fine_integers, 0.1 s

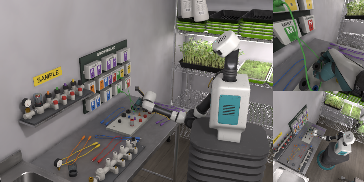R 601 -405 35, 65 1 -76, 1 -100 0, 16, tips 15 25 124, 15 67 125, 7 45 63, -10 43 56, -22 42 51. Base. Camera 92 1377 975, 24 -88 -40, -96 -27 0
60077,-40536,3547,-29470,-210,-10798,1554,1516,2514,12387,1540,6658,12528,674,4478,6292,-996,4332,5572,-2189,4195,5057,0,0,0

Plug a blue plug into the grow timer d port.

60072,-40481,3368,-29468,-191,-10776,54,1628,3375,12220,1634,5798,12329,675,4480,6284,-1008,4356,5559,-2151,4196,5049,-7,27,-2
